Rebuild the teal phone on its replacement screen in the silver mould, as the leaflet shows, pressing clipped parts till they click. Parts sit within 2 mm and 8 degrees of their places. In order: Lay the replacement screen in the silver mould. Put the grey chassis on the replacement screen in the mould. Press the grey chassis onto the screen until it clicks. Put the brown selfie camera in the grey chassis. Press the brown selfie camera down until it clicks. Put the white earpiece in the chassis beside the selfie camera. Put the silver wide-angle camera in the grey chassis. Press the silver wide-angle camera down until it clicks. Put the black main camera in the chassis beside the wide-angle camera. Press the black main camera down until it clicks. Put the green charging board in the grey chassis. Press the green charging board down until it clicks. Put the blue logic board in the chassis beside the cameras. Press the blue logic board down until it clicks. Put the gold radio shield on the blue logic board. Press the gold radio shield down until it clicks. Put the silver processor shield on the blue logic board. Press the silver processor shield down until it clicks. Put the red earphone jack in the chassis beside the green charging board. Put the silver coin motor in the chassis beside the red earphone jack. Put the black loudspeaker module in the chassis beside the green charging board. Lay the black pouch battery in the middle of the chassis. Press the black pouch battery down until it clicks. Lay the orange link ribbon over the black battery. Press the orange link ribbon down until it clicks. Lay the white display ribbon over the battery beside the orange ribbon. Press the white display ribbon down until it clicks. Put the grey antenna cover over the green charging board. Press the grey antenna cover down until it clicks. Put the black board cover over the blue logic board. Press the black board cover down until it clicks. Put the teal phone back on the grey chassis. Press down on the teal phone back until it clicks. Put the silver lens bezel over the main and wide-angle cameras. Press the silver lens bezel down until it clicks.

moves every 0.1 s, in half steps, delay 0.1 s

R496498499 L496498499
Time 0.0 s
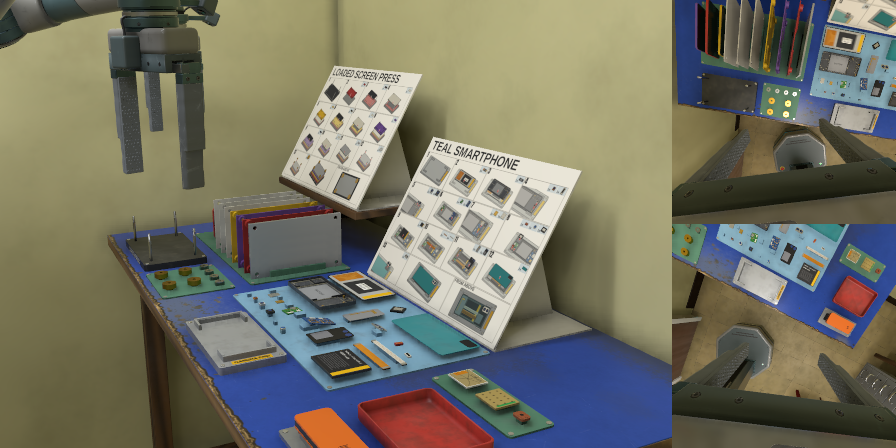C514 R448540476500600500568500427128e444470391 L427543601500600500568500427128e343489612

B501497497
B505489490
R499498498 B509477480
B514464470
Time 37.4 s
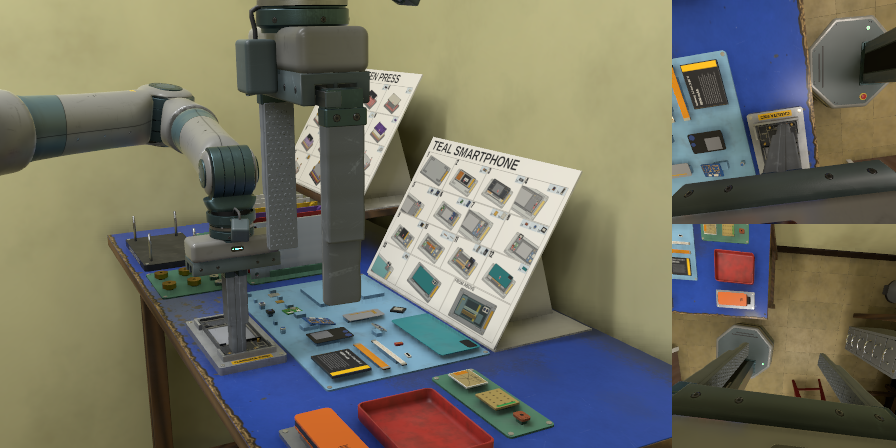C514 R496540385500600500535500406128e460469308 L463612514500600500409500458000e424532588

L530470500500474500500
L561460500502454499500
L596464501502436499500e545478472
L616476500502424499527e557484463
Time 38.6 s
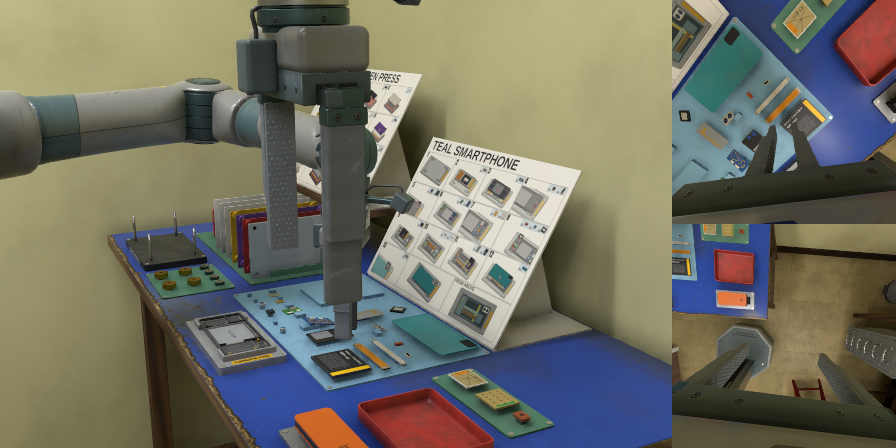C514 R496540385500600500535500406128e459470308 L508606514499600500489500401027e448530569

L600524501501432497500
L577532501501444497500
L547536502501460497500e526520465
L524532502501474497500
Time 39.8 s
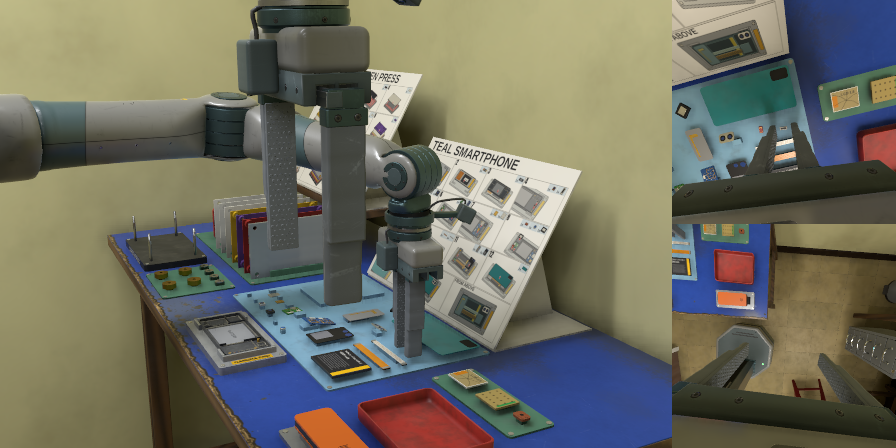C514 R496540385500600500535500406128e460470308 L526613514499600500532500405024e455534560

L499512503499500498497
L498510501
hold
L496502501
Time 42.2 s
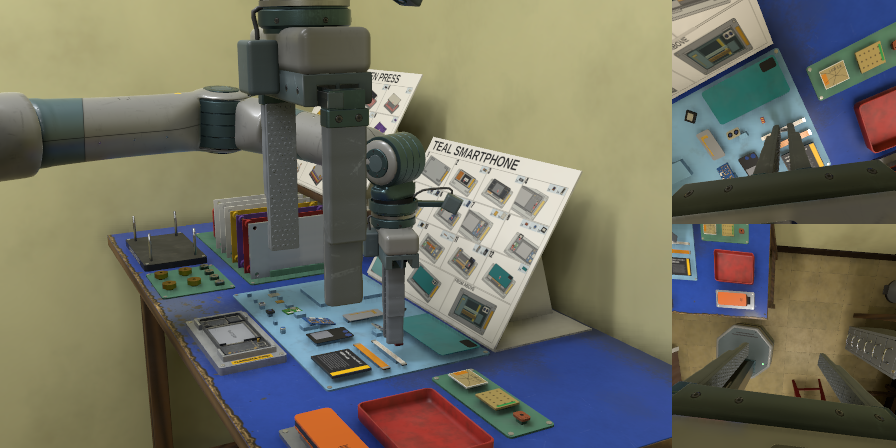C514 R496540385499600500535501406128e460470308 L516607514501600500501500400013e449530568

L349492498499596503500
L345496499499598503500
L344498497499596503500
L349502498501594502500
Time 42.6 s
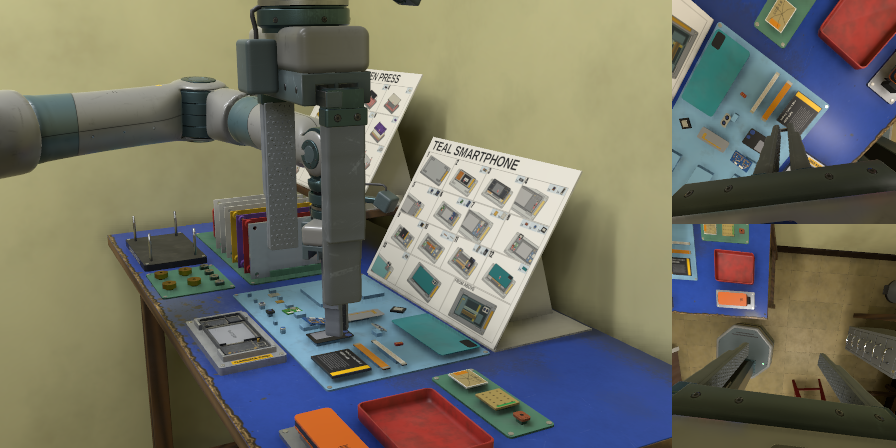C514 R496540385499600500535501406128e460470308 L494605513501600500453501412013e437529579

L355506498501590502500e436500548
L374512497501580502500
L396518498499568503500
L427524498499550504500
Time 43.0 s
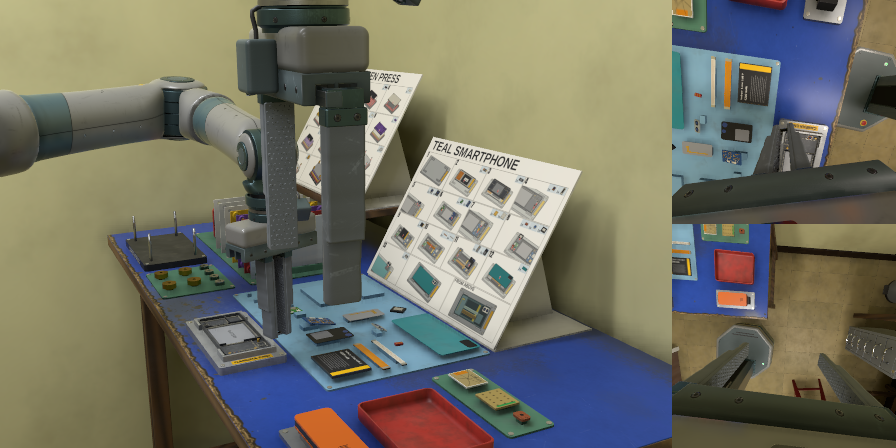C514 R496540385499600500535501406128e460470308 L474606513501600500419501442013e428529585

L455526499499532503500
L478518499501518502500
L489510500
hold
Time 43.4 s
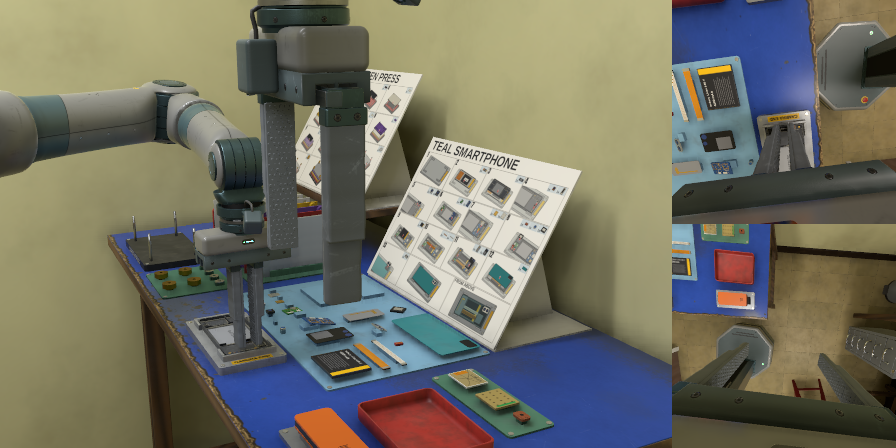C514 R496540385500600500535500406128e460470308 L467610513500600500410500457013e426531587

hold
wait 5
L498502501
L498504501
hold
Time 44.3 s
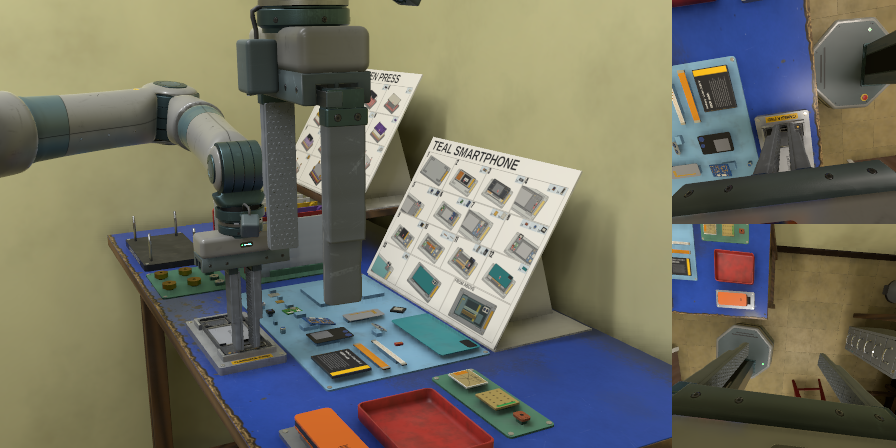C514 R496540385500600500535500406128e460470308 L466610513500600500409500458013e426531587

L498504501
hold
hold
hold
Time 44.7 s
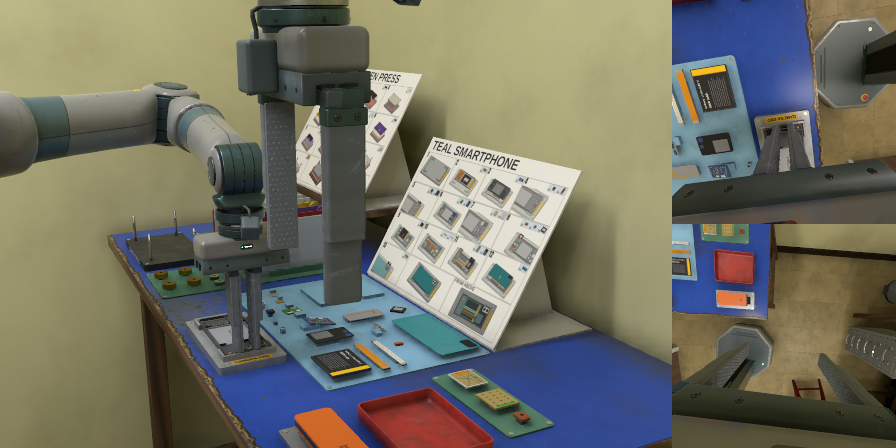C514 R496540385500600500535500406128e460470308 L466611513500600500409500458013e426532587

hold
hold
L498498501500500500504
hold
hold
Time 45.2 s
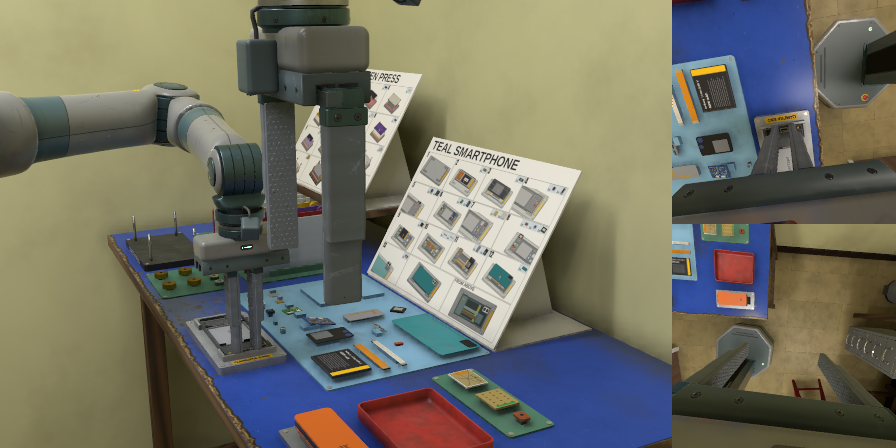C514 R496540385500600500535500406128e460470308 L466611513500600500409500458017e426532587

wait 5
L499488509
L498478524
L499472558
L498474592500498500505
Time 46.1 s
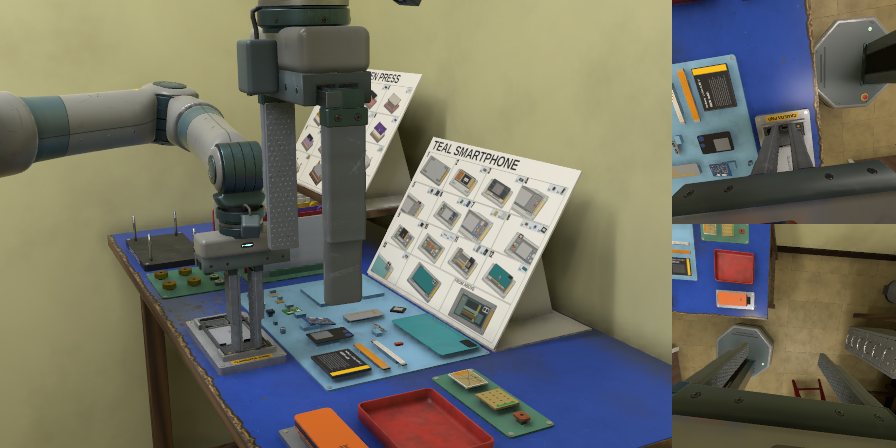C514 R496540385500600500535500406128e460470308 L466609515500600500409500458017e424530588

L498482621
L498490640e389492552
L499494649e391494545
L500498651e393494539
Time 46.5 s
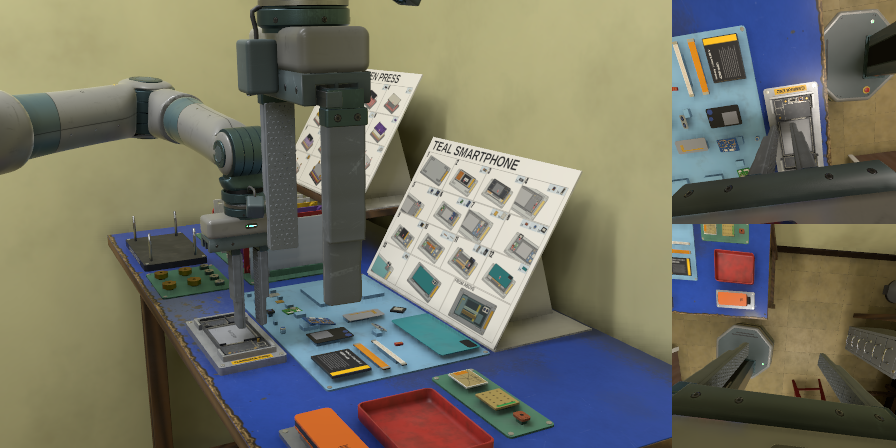C514 R496540385500600500535500406128e460470308 L466607532500600500409500457022e408529596

L499500649e403500532
L498504640e417504525
L499508623e434506517
L500514602e455504509
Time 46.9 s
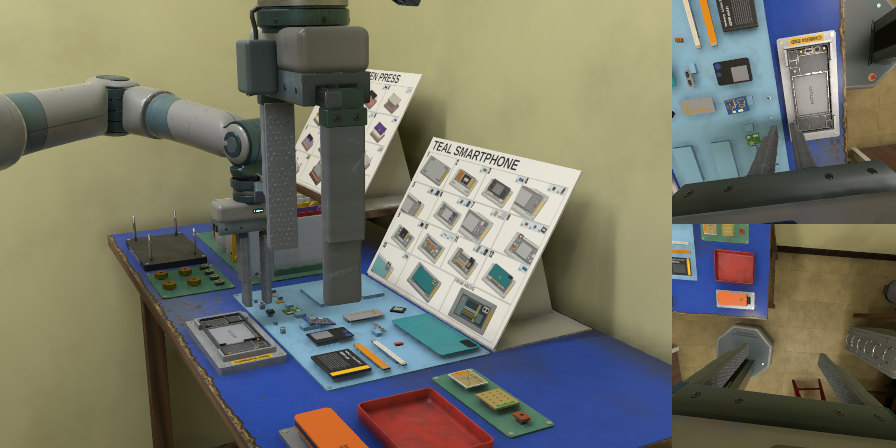C514 R496540386500600500535500406128e460470308 L467607554500600500409500457022e394529600

L499522570
L500522542
L499516522
hold
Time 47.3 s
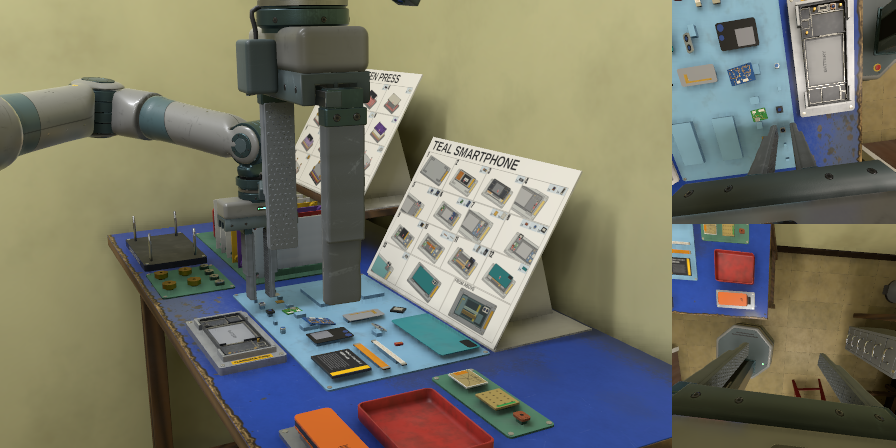C514 R496540386500600500535500406128e460470308 L467610565500600500409500457022e390530601

hold
hold
hold
L497504499500504500497
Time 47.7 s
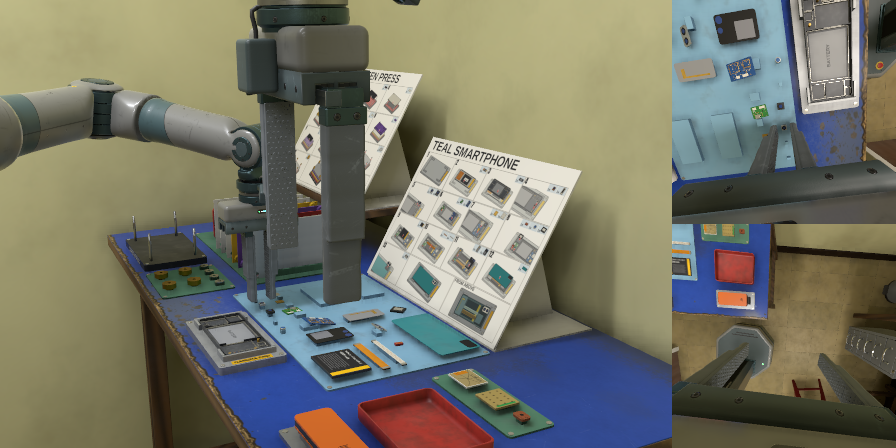C514 R496540386500600500535500406128e460470308 L467611566500600500410500457022e390530601

L498510501499506498496
L498512501499506498497
L498510501
L499506498
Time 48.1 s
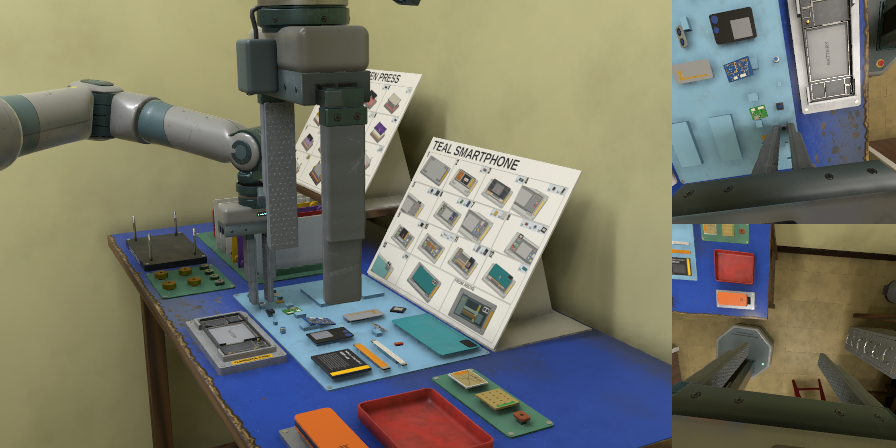C514 R496540386500600500535500406128e460470308 L467613566500600500408500460016e390531601

L499502498500500500500
hold
hold
L497500499500500500497
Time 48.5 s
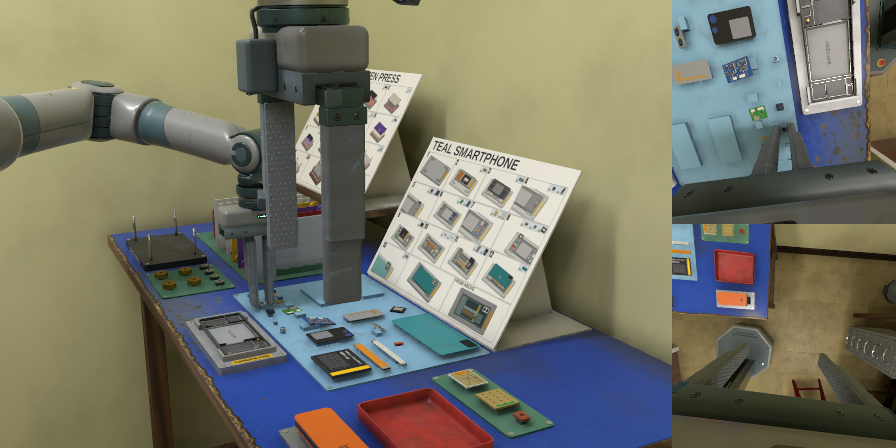C514 R496540386500600500535500406128e460470308 L467613566500600500408500460016e390531601

L497500499500500500496
L498498501500500500497
L498498501
L498498501500500500497
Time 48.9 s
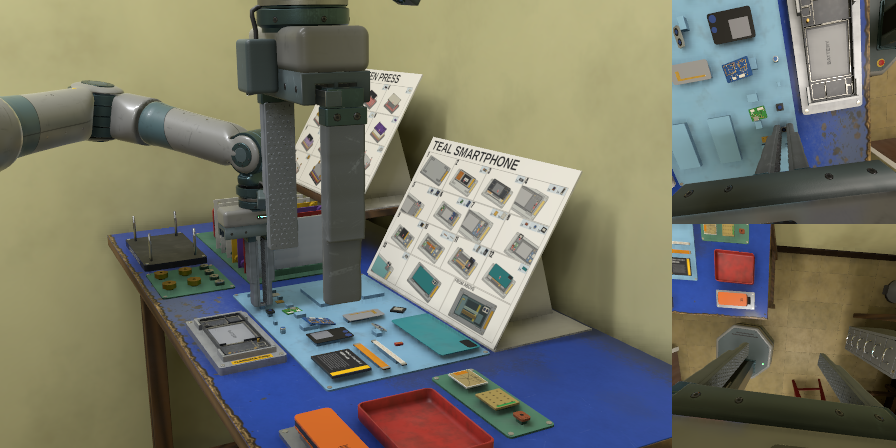C514 R496540386500600500535500406128e460470308 L467613566500600500408500460011e390531601

hold
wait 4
L499484496
L500472487
L503460459
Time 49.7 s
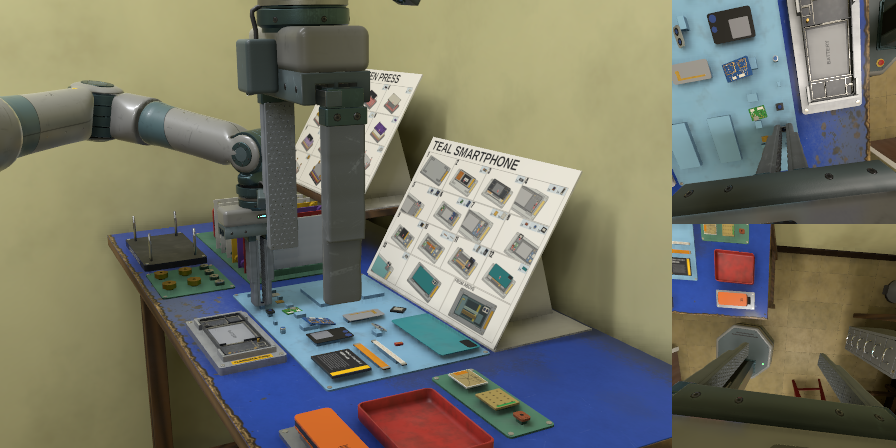C514 R496540386500600500535500406128e460470308 L467612566500600500408500460009e390531601

L506458426
L508468396500498500500
L510478376e579488479
L510490365
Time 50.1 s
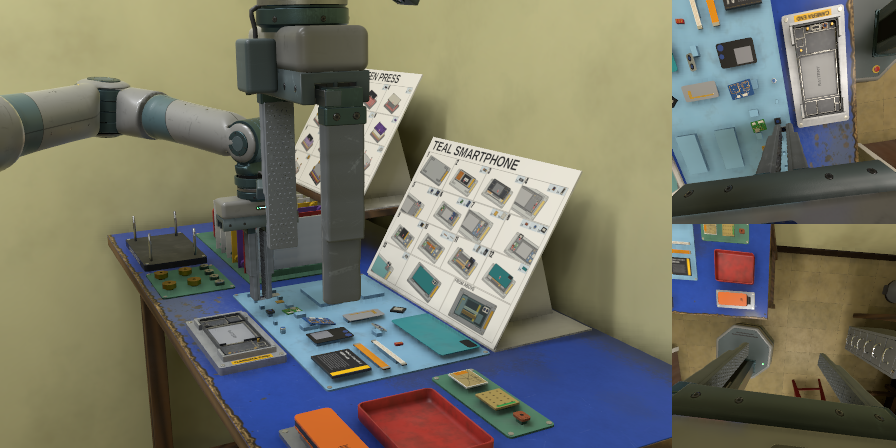C514 R496540386500600500535500406128e460470308 L468607553500600500409500459009e397529599

L511494361
L510500365498498501500
L508502372
L506508390
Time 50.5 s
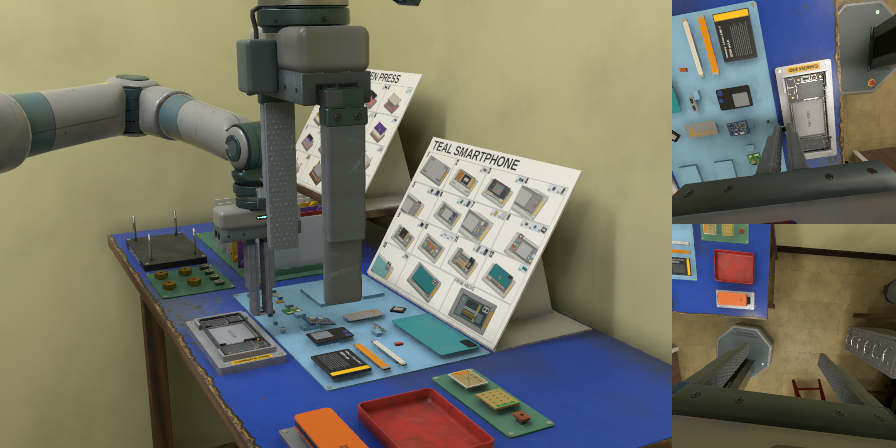C514 R496540385500600500535500406128e460470308 L470607533500600500409500458009e412529594

L504514409e574506464
L504518437
L501520461
hold
